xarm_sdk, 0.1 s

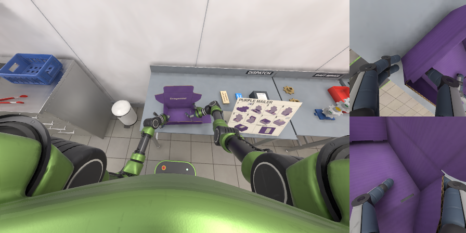R 608 -81 28, 48 72 -51, 88 -37 32, 63, tips 0 -39 145, 12 43 146, -12 40 147. L 466 110 37, 22 -6 -97, 73 -65 20, 39, tips 0 31 146, 12 -23 146, -12 -25 145. Base. Camera 91 3 916, 44 3 -90, 7 -100 0
right.set_servo_cartesian([607.7, -81.0, 28.3, 148.1, -53.4, 93.9])
right.set_gripper_position(427)
right.move_thumb(0.0, -39.0, 144.6)
right.move_index(11.5, 42.5, 146.3)
right.move_middle(-11.5, 40.3, 146.9)
left.set_servo_cartesian([466.0, 110.1, 36.7, 168.3, -5.5, 49.2])
left.set_gripper_position(260)
left.move_thumb(0.0, 31.3, 145.5)
left.move_index(11.5, -23.4, 145.7)
left.move_middle(-11.5, -25.3, 145.4)
base.move(0.0, 0.0, 0.0)

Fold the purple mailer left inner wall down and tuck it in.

right.set_servo_cartesian([607.0, -81.7, 17.0, 146.5, -51.6, 94.7])
right.set_gripper_position(327)
right.move_thumb(0.0, -35.9, 145.2)
right.move_index(11.5, 36.7, 146.4)
right.move_middle(-11.5, 35.8, 146.7)
left.set_servo_cartesian([465.4, 112.9, 34.7, 161.0, 2.0, 49.5])
left.set_gripper_position(142)
left.move_thumb(0.0, 18.7, 142.5)
left.move_index(11.5, -21.0, 144.8)
left.move_middle(-11.5, -22.3, 145.4)
base.move(-0.1, 0.0, 0.0)
